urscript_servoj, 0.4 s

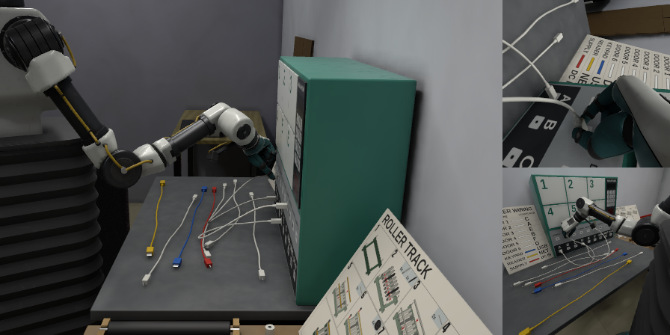R joints 24 8 93 27 -69 -78, 606 -246 962, 57 -30 -77, 42 91 -4, 0, tips 19 37 123, 16 58 126, 7 45 63, -10 43 56, -22 42 51. Torso joints 432. Base. Camera -155 -1389 1386, 50 82 -28, 86 -51 2
servoj([0.4128, 0.1365, 1.6188, 0.4706, -1.2076, -1.3605])
rq_move(255)
set_thumb([0.019, 0.037, 0.123])
set_index([0.016, 0.058, 0.126])
set_middle([0.007, 0.045, 0.063])
set_ring([-0.010, 0.043, 0.056])
set_little([-0.022, 0.042, 0.051])
set_torso([0.432])
set_base([0.000, 0.000, 0.0000])

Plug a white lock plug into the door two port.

servoj([0.4272, 0.1449, 1.5947, 0.4739, -1.1922, -1.3683])
set_thumb([0.020, 0.068, 0.108])
set_index([0.022, 0.025, 0.107])
set_ring([-0.011, 0.043, 0.056])
